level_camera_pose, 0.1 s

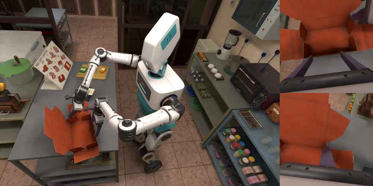R -420 978 673, -45 87 -18, -37 0 93, 0. L -231 988 595, -25 96 -10, -37 0 93, 119. Base. Camera 1073, 7 71 70, 100 -9 0
R395744418455587482463500593000 L442747399475596490463500593119 B500500500

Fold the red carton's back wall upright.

R395746418456588483463500593001 L443751398477597491463500593119
